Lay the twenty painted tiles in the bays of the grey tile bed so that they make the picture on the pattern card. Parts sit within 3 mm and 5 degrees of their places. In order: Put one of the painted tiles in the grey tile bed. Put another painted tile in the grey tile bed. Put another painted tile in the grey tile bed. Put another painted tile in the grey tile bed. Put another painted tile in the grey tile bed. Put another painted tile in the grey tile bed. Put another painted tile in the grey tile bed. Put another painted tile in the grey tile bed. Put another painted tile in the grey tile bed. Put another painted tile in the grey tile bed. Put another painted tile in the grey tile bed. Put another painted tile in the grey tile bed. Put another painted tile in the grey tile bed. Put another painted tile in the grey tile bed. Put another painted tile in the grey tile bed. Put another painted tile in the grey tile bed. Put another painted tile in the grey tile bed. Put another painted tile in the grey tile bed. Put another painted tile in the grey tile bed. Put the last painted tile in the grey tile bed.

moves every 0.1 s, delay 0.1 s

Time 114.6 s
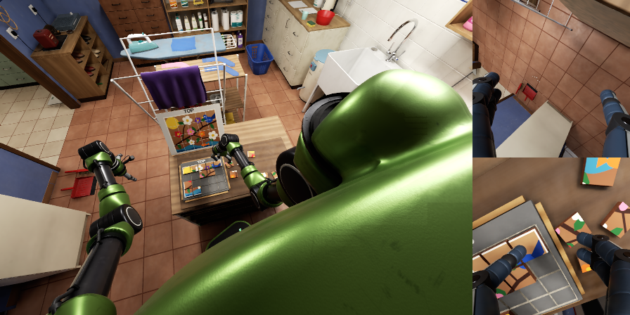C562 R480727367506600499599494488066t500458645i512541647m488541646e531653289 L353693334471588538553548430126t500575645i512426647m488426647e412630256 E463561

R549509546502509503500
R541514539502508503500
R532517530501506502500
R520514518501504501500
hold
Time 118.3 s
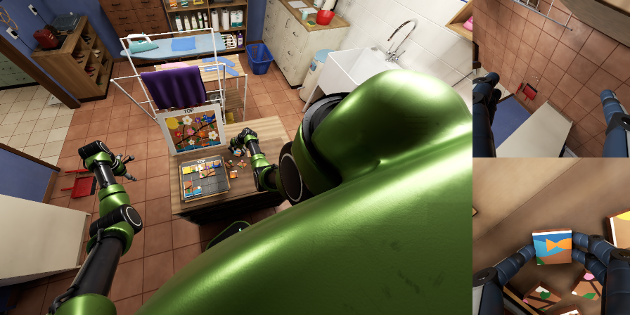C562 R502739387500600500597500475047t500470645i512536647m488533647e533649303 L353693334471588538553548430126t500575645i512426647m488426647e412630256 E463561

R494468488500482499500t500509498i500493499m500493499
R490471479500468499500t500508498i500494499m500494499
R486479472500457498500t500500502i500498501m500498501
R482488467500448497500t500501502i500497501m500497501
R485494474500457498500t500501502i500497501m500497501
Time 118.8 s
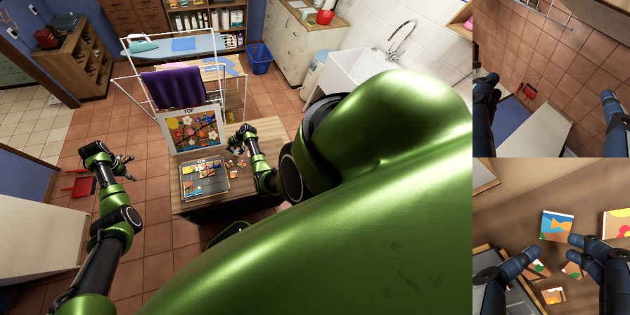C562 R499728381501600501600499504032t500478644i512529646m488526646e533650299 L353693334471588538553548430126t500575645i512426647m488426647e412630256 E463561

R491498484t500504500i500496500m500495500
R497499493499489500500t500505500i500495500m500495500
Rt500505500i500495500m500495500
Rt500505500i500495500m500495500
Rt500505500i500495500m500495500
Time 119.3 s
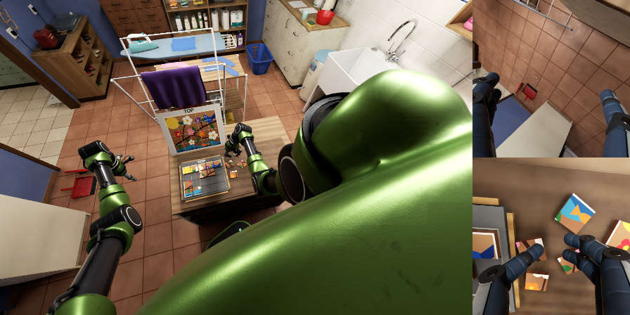C562 R495727375503600502591497541023t500482645i512524646m488521647e532650299 L353693334471588538553548430126t500575645i512426647m488426647e412630256 E463561

Rt500505500i500495500m500495500
Rt500505500i500495500m500495500
R501499500500502500500t500492500i500501500m500504500
R504499505500511500500t500482500i500510500m500513500
R508500512500523501500t500475500i500519500m500522500
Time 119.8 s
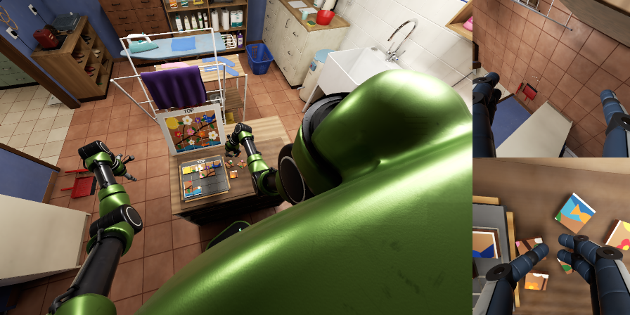C562 R495727375503600501591497541012t500487646i512518647m488515647e531650300 L353693334471588538553548430126t500575645i512426647m488426647e412630256 E463561

R513504520500537502500t500477500i500521500m500522500
R516508525500546502500
R516515525500546502500
R514519522501540502500
R509516514501527501500
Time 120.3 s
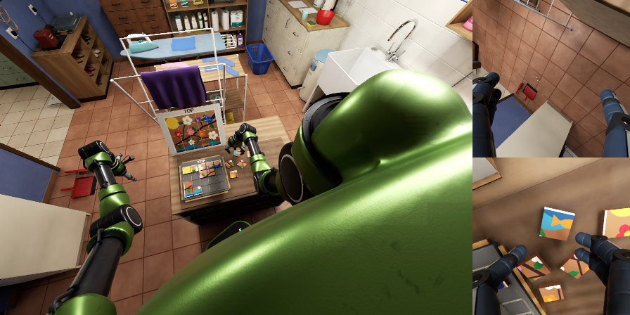C562 R500729383501600499600499494064t500459646i512540647m488540647e533650300 L353693334471588538553548430126t500575645i512426647m488426647e412630256 E463561

hold
R502502501501505500500
hold
hold
hold
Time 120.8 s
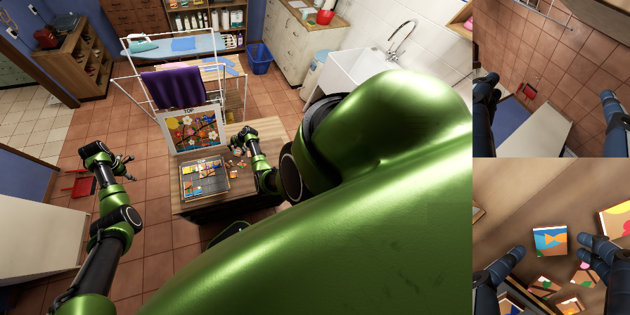C562 R502734386500600500596500471066t500458646i512541647m488541647e534650300 L353693334471588538553548430126t500575645i512426647m488426647e412630256 E463561

R500508499t500505500i500495500m500495500
R500515499501501500500
R500517499t500505500i500495500m500495500
R500513498t500505500i500495500m500495500
Rt500505500i500495500m500495500
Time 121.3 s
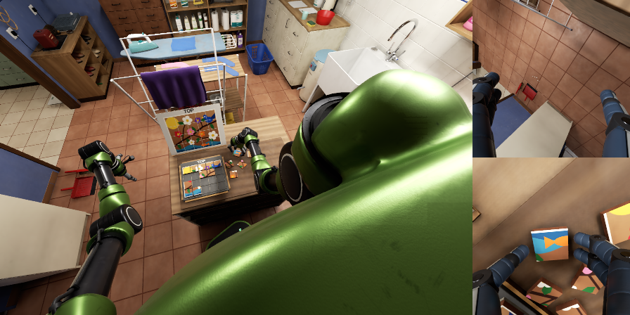C562 R502737386500600500595500470058t500462646i512537647m488537647e533650301 L353693334471588538553548430126t500575645i512426647m488426647e412630256 E463561

Rt500505500i500495500m500495500
Rt500505500i500495500m500495500
Rt500505500i500495500
Rt500505500i500495500m500495500
R500499499t500500499i500500499m500495500
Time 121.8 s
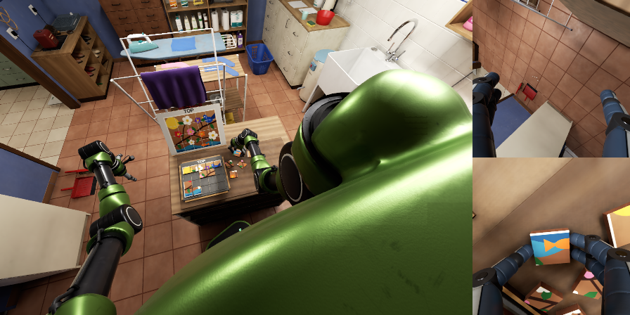C562 R502739386500600501595500470047t500468646i512531647m488534647e533650302 L353693334471588538553548430126t500575645i512426647m488426647e412630256 E463561

R500492499m500495500
R500484498500498500500m500495500
R497473494500491500500t500503500i500499500m500499500
R494468487500481499500t500507499i500496500m500498499
R489472479500468498500t500509499i500494500m500496499
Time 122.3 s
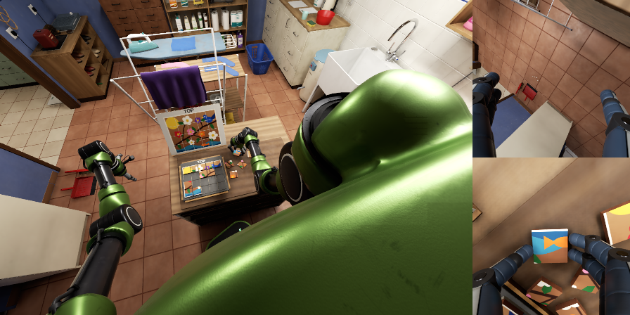C562 R502735386500600501596500472045t500468645i512531646m488529647e534650300 L353693334471588538553548430126t500575645i512426647m488426647e412630255 E463561

R485479473500457497500t500509498i500493499m500494498
R482489467500448497500t500503501i500496501m500496500
R480494465500443497500t500502502i500497501m500496501
R480498463500440497500t500502502i500497501
R480499463501439497500t500504500i500495500m500496500
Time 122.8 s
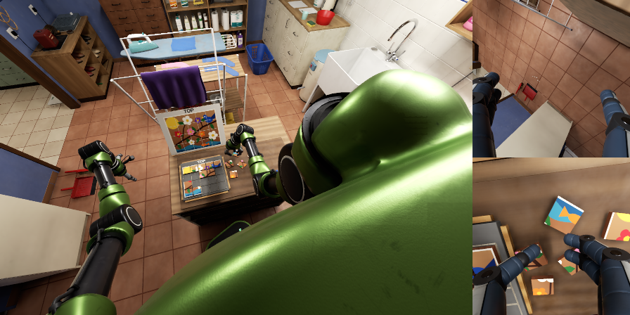C562 R496727376503600503595496530030t500477645i512524647m488524646e532651297 L353693334471588538553548430126t500575645i512426647m488426647e412630256 E463561

R480498462505439497500t500506500i500495500m500495500
R480496461509439498500t500506500i500495500m500495500
R480494460514439500500t500505500i500495500m500495500
R481494460517440501500t500505500i500495500m500495500
R482494461517440501500t500505500i500495500m500495500
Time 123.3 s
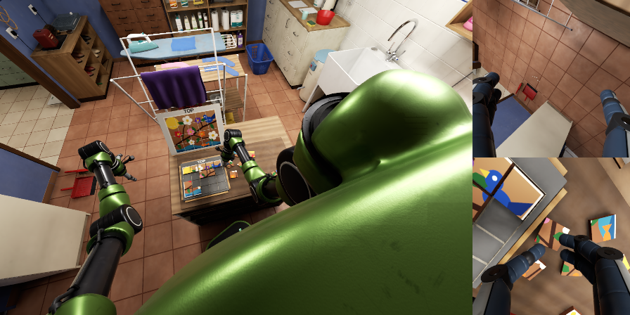C562 R488726361500599515539486591017t500484646i512518647m488518647e530652291 L353693334471588538553548430126t500575645i512426647m488426647e412630256 E463561

R482496461515440499500t500505500i500495500m500495500
R482497462512440497500t500505500i500495500m500495500
R481499463510441495500t500505500i500495500m500495500
R481500464509441495500t500505500i500495500m500495500
R481500464508441494500i500495500m500495500
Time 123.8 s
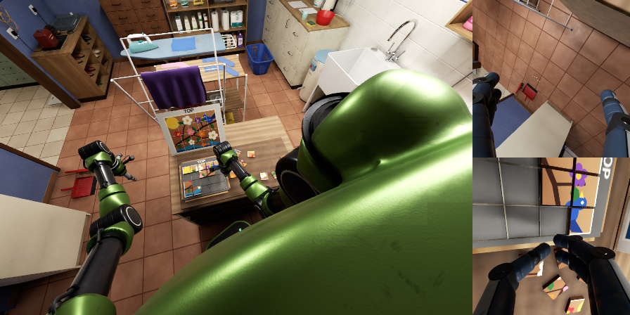C562 R480725346482594528458467585003t500491646i512511647m488511647e535655277 L353693334471588538553548430126t500575645i512426647m488426647e412630256 E463561

R481502464505440493500i500495500m500495500
R481503464502440491500t500503499i500497499m500497499
R481506466499442490500t500506497i500495498m500495498
R482507468497445490500t500507496i500495497m500495497
R484509473495453490500t500505497i500496498m500496498
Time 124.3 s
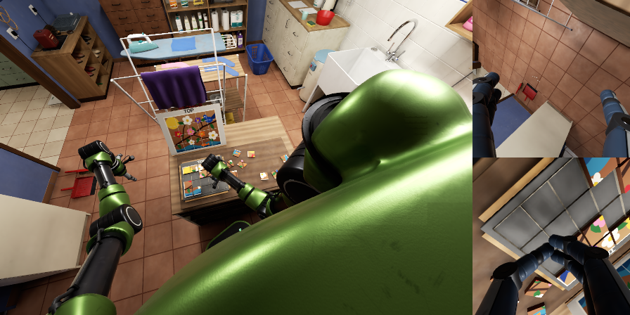C562 R472726331473595514407470521000t500496645i512505646m488505646e537655273 L353693334471588538553548430126t500575645i512426647m488426647e412630256 E463561

R488510479494464491500t500502499i500499499m500499499
R493508487495478494500i500499500m500499500
R497504493497489497500t500502500
hold
hold
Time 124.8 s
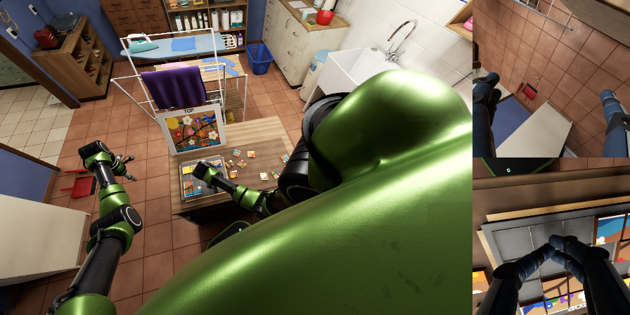C562 R467729323481598496405481477000t500496645i512505646m488506646e533654276 L353693334471588538553548430126t500575645i512426647m488426647e412630256 E463561

Rt500502499
hold
Rm500499499
hold
R501500500m500498499
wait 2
R504494504502508503500t500498500i500501500m500501500
R507490509504517506500t500485502i500514501m500514502
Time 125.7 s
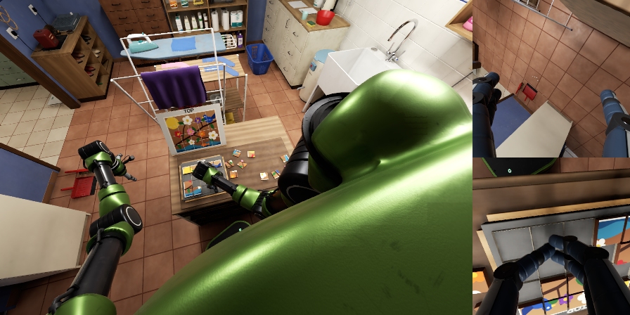C562 R467729323481598495405481476000t500496645i512506646m488506646e533654276 L353693334471588538553548430126t500575645i512426647m488426647e412630256 E463561

R512488517506531508500t500472501i500522501m500527501
R515489522505541509500t500469500i500525500m500525500
R517491527504549510500t500478499i500522499m500521499
R518493529502553510500
R518496531499555508500
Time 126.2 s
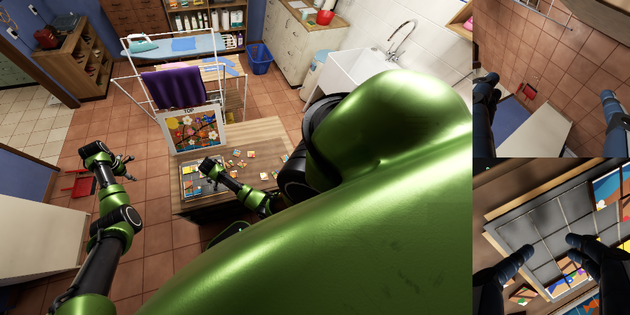C562 R471726330473596511405471515048t500466646i512530647m488531647e537655273 L353693334471588538553548430126t500575645i512426647m488426647e412630256 E463561

R518498532496556506500i500503500
R518499532494556505500
R518499532492556505500
R518499532491556504500
R518500533489555503500
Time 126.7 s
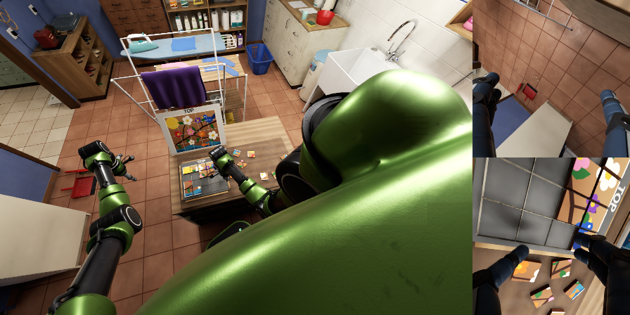C562 R478725344480594527447466578059t500462646i512537647m488537647e535655276 L353693334471588538553548430126t500575645i512426647m488426647e412630256 E463561

R518502533487555501500
R518503534485556500500
R517504534484556498500
R518505534483556498500
R518503533486556499500
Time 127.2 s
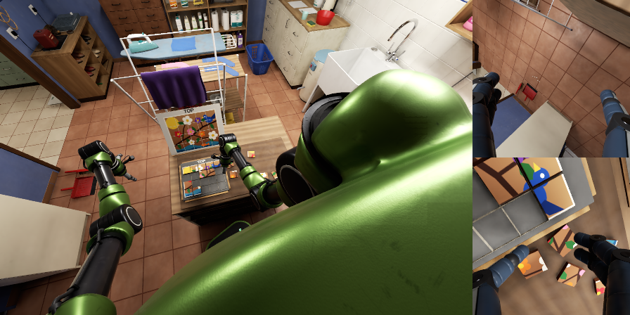C562 R485726358497598518521483596059t500462645i512537647m488537647e530653289 L353693334471588538553548430126t500575645i512426647m488426647e412630256 E463561

R519501533491556501500
R519499532496557502500
R519499532498557503500
R519499532499557503500
R518500532500556503500
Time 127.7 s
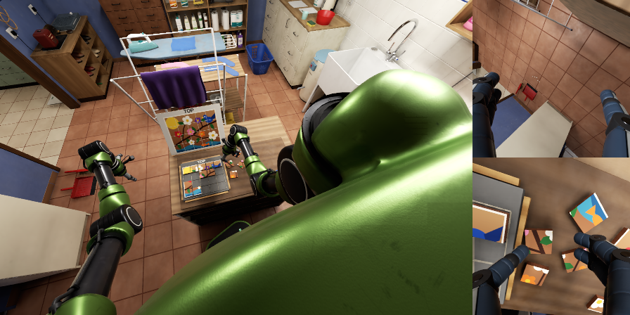C562 R493727371504600502585495553059t500462645i512537647m488537647e531651298 L353693334471588538553548430126t500575645i512426647m488426647e412630255 E463561

R518501531500554503500
R517502529501551503500
R514503525501543502500
R511504519502534501500
R507503511502521501500
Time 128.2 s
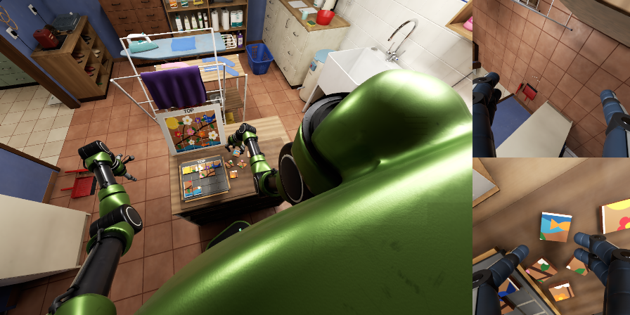C562 R499728384500600499598499480059t500462645i512537647m488537647e533651298 L353693334471588538553548430126t500575645i512426647m488426647e412630256 E463561

hold
R501500500501503500500
hold
hold
hold
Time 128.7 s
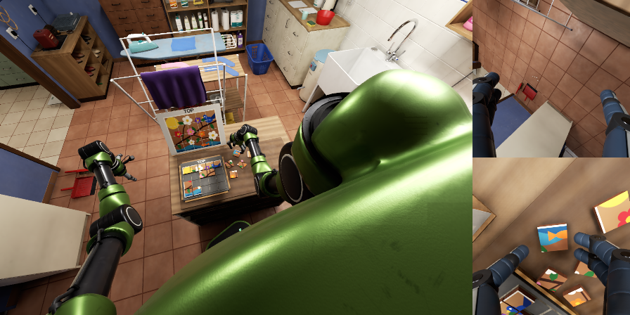C562 R501729387500600500593500463059t500462645i512537647m488537647e534651298 L353693334471588538553548430126t500575645i512426647m488426647e412630256 E463561

hold
hold
R501499498
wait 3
R501509497500499500500
R501518495500498500500
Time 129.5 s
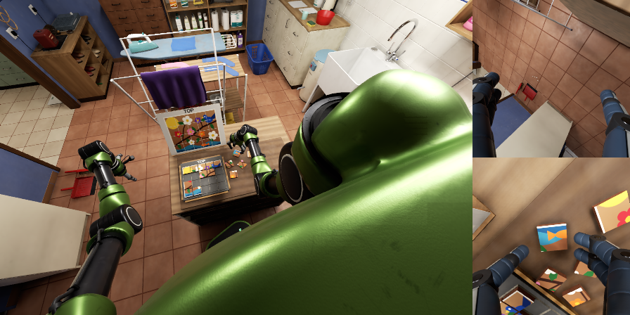C562 R501729387500600500593500463059t500462645i512537647m488537647e534651298 L353693334471588538553548430126t500575645i512426647m488426647e412630256 E463561

R502525495
R501523497
R501518498
R500512499
hold
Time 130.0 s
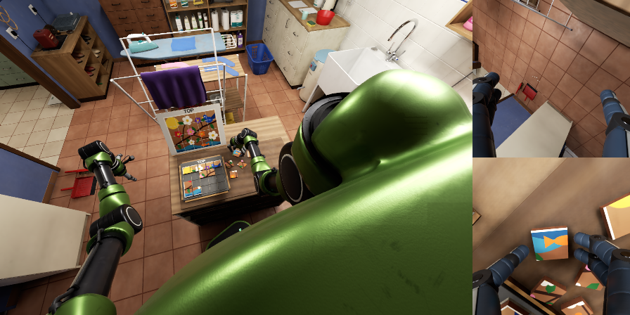C562 R501737386500600500594500465059t500462645i512537647m488537647e533650300 L353693334471588538553548430126t500575645i512426647m488426647e412630256 E463561

hold
hold
hold
Rt500505500i500495500m500495500
hold
Rt500505500i500495500m500495500
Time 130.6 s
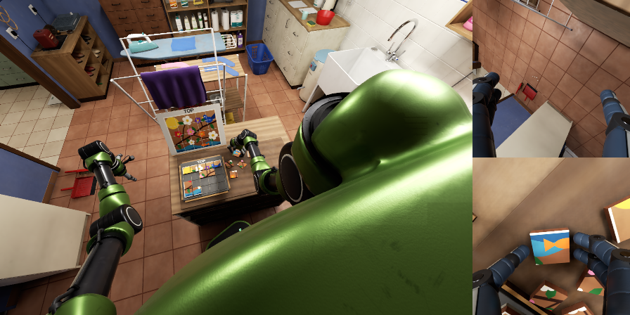C562 R501739386500600500594500465055t500464646i512536647m488536647e533650300 L353693334471588538553548430126t500575645i512426647m488426647e412630256 E463561

Rt500505500i500495500m500495500
Rt500505500i500495500m500495500
Rt500505500i500495500m500495500
Rt500501500i500499500m500499500
R500498499t500504499i500497499m500497499
R500491499t500508498i500494499m500494499
R500483498500498500500t500510497i500493498m500493498
R498474495500492500500t500509498
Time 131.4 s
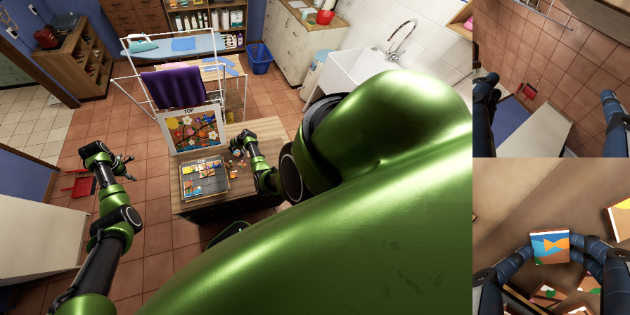C562 R501738386500600500593500465045t500469646i512530647m488531647e533650300 L353693334471588538553548430126t500575645i512426647m488426647e412630256 E463561

R495469489499483499500t500509498i500492498m500492498
R491472482499470499500
R487479475499459498500
R484488470500451498500
R482494468500447497500
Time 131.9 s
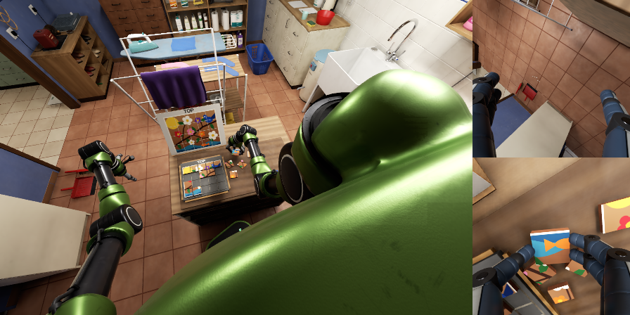C562 R499728381501600500600499492044t500470645i512530646m488530646e533651297 L353693334471588538553548430126t500575645i512426647m488426647e412630256 E463561

R482498466500444497500
R481499466501443498500
R481499465501443498500
R482499465502444498500
R482497465507444499500
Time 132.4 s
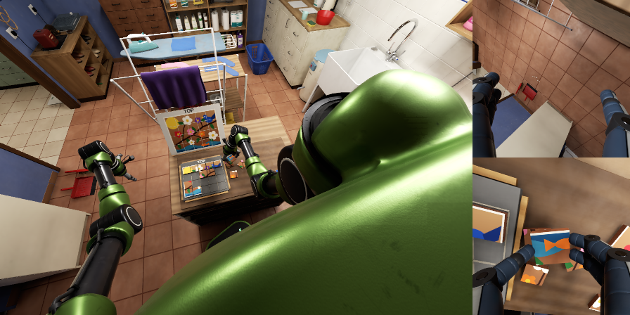C562 R492727368504600504577494564044t500470645i512530646m488530646e530651296 L353693334471588538553548430126t500575645i512426647m488426647e412630256 E463561

R483494465512444501500
R483493464516444502500
R484493464516444502500
R484495464515444501500
R483496466513445499500
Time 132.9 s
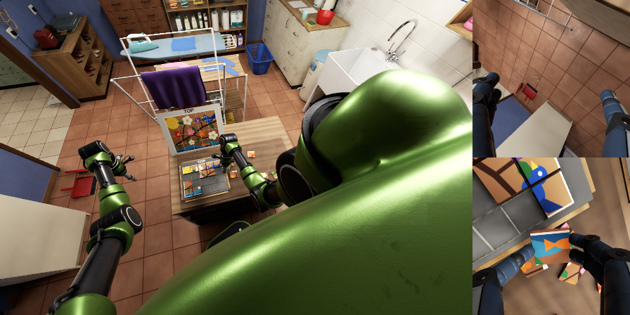C562 R485725354494598521508479597044t500470645i512530646m488530646e532654285 L353693334471588538553548430126t500575645i512426647m488426647e412630256 E463561

R483498466511445498500
R483499467509445496500
R484499467508445496500
R484500467507445495500
R483501467504445494500
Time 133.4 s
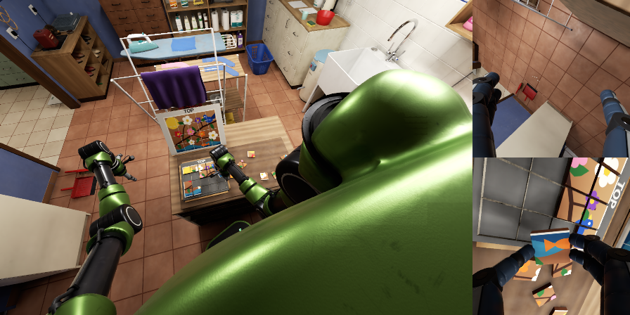C562 R477724341477594525438466570044t500470645i512530646m488530646e536655275 L353693334471588538553548430126t500575645i512426647m488426647e412630256 E463561

R483503467501445492500
R482505469499446491500
R483507471497448491500
R486509476495456491500
R489509481495466492500
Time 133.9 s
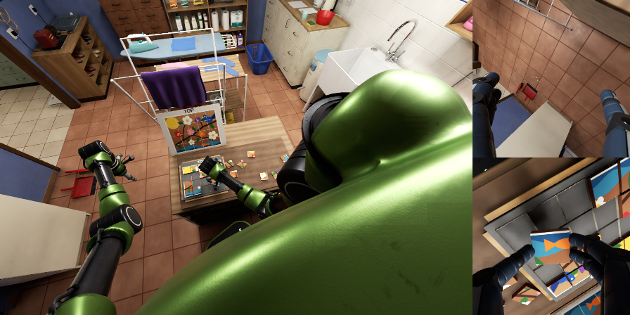C562 R470726328474596507404473505044t500470645i512530646m488530646e536655274 L353693334471588538553548430126t500575645i512426647m488426647e412630256 E463561

R494507488496480494500
R497503493498490497500
R500501497
hold
hold
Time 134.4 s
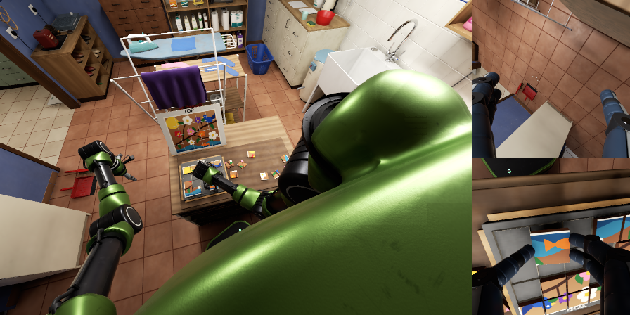C562 R467729323481598495405481476044t500470645i512530646m488530646e533654276 L353693334471588538553548430126t500575645i512426647m488426647e412630256 E463561

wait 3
R501500500
hold
hold
R501499500
hold
hold
R500506500500500499500
R500512500499501498500
R500513500
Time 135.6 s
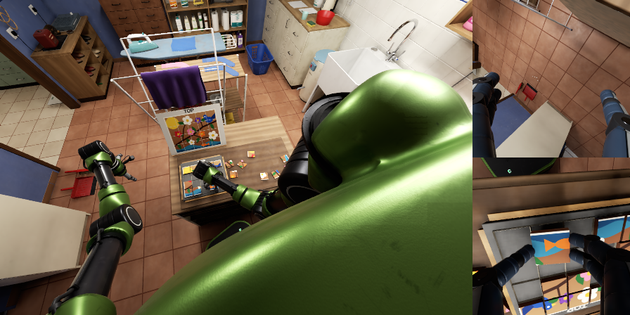C562 R467729323481598495405481476044t500470645i512530646m488530646e533654276 L353693334471588538553548430126t500575645i512426647m488426647e412630256 E463561

R500510500
hold
R501503499
hold
R501500499
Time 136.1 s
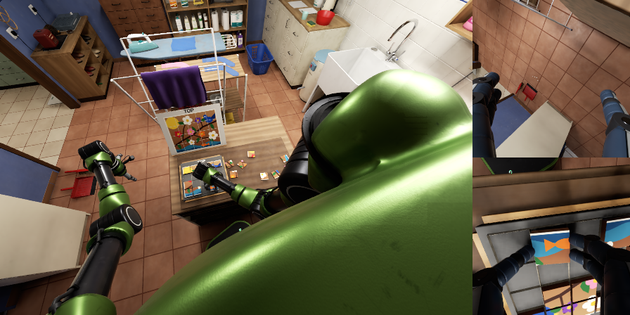C562 R467733323483598494404482477044t500470645i512530646m488530646e531654277 L353693334471588538553548430126t500575645i512426647m488426647e412630256 E463561

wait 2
Rt500504499i500496499m500496499
Rt500499500i500499500m500499500
Rt500499500i500502500m500502500
R501498499t500498500i500503500m500503500
R501492499t500497500i500504500m500504500
R503485500t500492500i500508500m500508500
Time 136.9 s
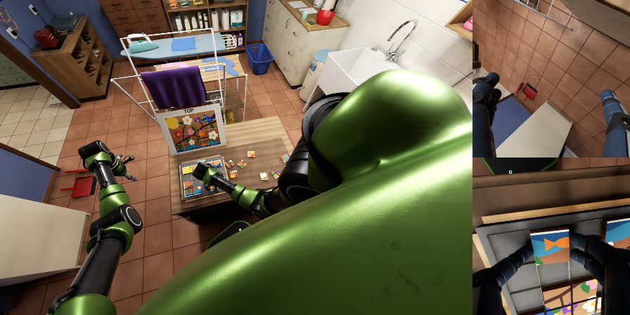C562 R467733323483598494404482477048t500467645i512532646m488533646e531654277 L353693334471588538553548430126t500575645i512426647m488426647e412630256 E463561

R512482502500499500500t500491500i500508500m500508500
R525484505500498499500
R542489509501497498500t500496500
R557493512501497497500i500502500
R569496515502496497500
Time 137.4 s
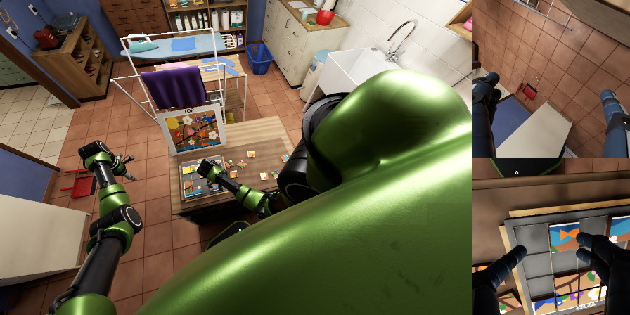C562 R476728325484599494405483475065t500458645i512540646m488540646e536655274 L353693334471588538553548430126t500575645i512426647m488426647e412630256 E463561

R576498517502496496500
R578499518502496496500
R579500518502496495500
R579500517502495495500
R579500517502495495500
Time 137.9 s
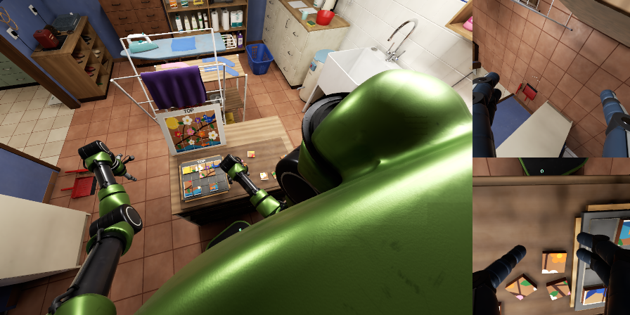C562 R506727333489599495406488469066t500458645i512541646m488541646e546654263 L353693334471588538553548430126t500575645i512426647m488426647e412630256 E463561

R579500518503495495500
R579500518503496495500
R579501517503496495500
R579502518503495495500
R577506517503495495500
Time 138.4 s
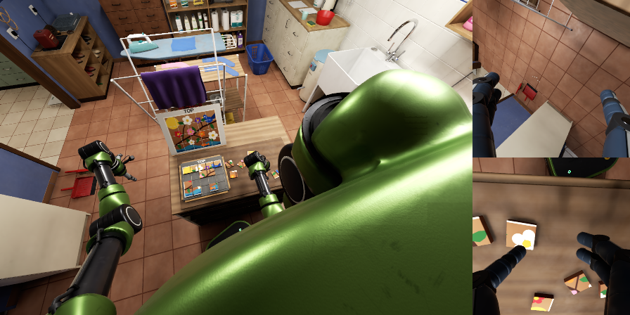C562 R538727341494600497407493463066t500458645i512541646m488541646e543653253 L353693334471588538553548430126t500575645i512426647m488426647e412630256 E463561

R573510516503496495500
R562516514502497496500
R548518511502497497500
R530515507
hold
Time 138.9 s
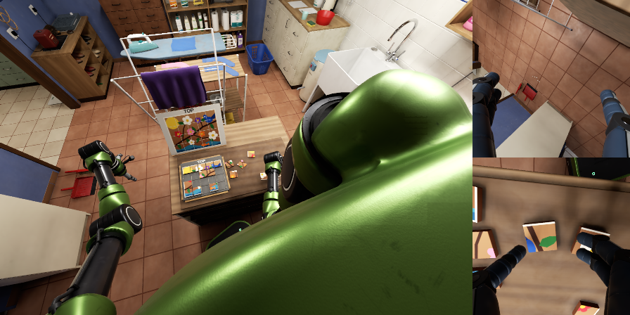C562 R564732347498600499409498458066t500458645i512541646m488541646e536653257 L353693334471588538553548430126t500575645i512426647m488426647e412630256 E463561

R505503501
hold
hold
hold
R501507498501500499500t500505500i500495500m500495500
R501514497
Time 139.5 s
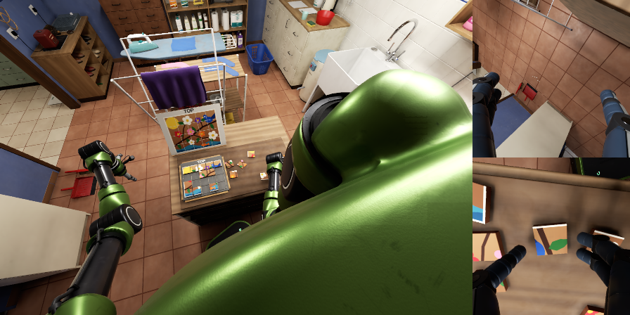C562 R566734348499600500410499457066t500458645i512541646m488541646e536654259 L353693334471588538553548430126t500575645i512426647m488426647e412630256 E463561

R501516497t500505500i500495500m500495500
R501512498500501500500t500505500i500495500m500495500
R501507499t500505500i500495500m500495500
Rt500505500i500495500m500495500
Rt500505500i500495500m500495500
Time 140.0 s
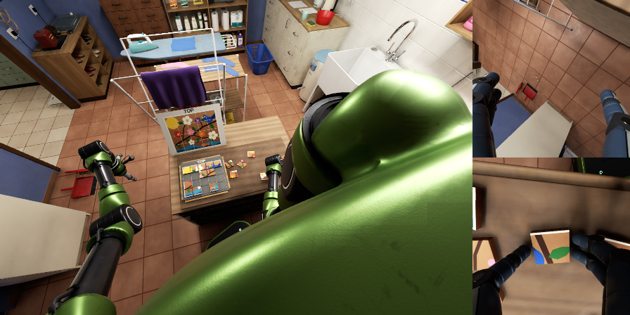C562 R566739347500600500409500458052t500465645i512535646m488534646e536654259 L353693334471588538553548430126t500575645i512426647m488426647e412630256 E463561

Rt500505500
Rt500505500i500495500m500495500
R501499500t500499500m500500501
R501492500i500495500m500499500
R499484500500499499500t500502500i500499500m500498500
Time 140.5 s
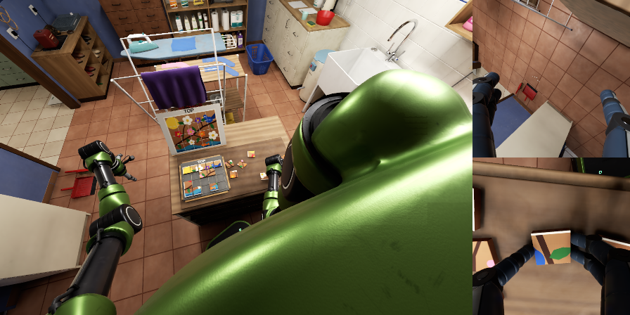C562 R567739347500600500409500458046t500469646i512532647m488532647e536654260 L353693334471588538553548430126t500575645i512426647m488426647e412630256 E463561

R490474500501495499500t500508499i500499500m500496499
R477469500501490498500t500512498i500496499m500494499
R460472500501483498500i500493499m500493499
R446479501501477498500t500507498i500492499m500493499
R435488501502473498500t500500502i500498501m500498501
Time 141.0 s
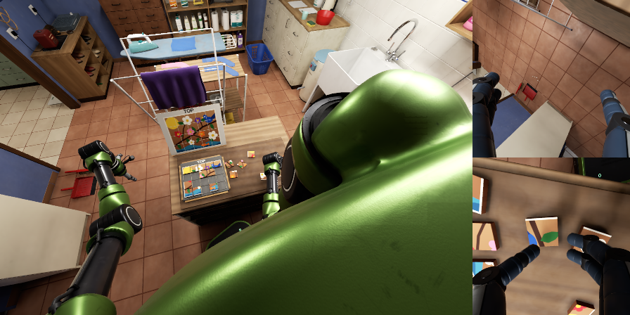C562 R560730348502600501413502450032t500478644i512528646m488527646e537653254 L353693334471588538553548430126t500575645i512426647m488426647e412630256 E463561

R444495501502477498500t500501502i500496501m500497501
R465499500t500501502i500496501m500497501
Rt500504500i500495500m500495500
R497500500500498501500t500505500i500494500m500495500
Rt500505500i500494500m500495500
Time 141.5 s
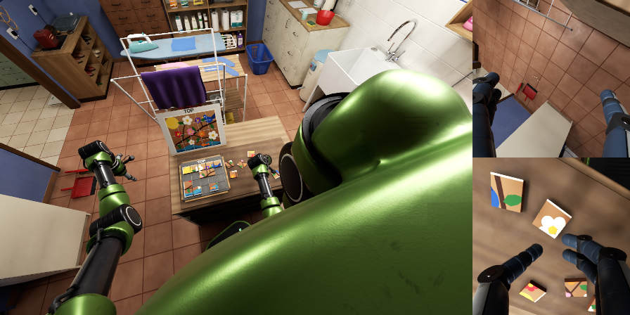C562 R542727348505600504430506429023t500481646i512521647m488521647e543652251 L353693334471588538553548430126t500575645i512426647m488426647e412630256 E463561

Rt500505500i500494500m500495500
Rt500505500i500494500m500495500
Rt500505500i500494500m500495500
Rt500505500i500494500m500495500
Rt500505500i500494500m500495500
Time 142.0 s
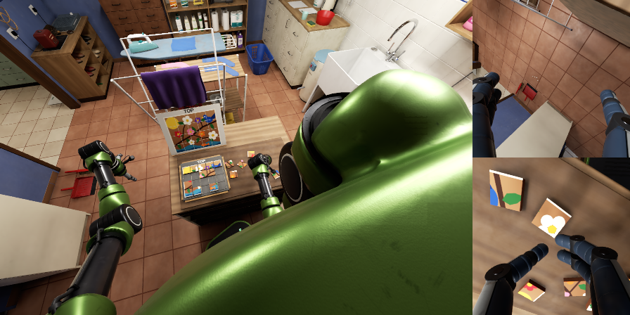C562 R542727348504600504430505428008t500488645i512513647m488514647e543652251 L353693334471588538553548430126t500575645i512426647m488426647e412630256 E463561

Rt500505500i500494500m500494500
R508499499500503500500t500489500i500509500m500507500
R520498498499507501500t500479500i500519500m500517500
R536499497499513502500t500472500i500524500m500525500
R552500496498518503500t500478500i500523500m500522500
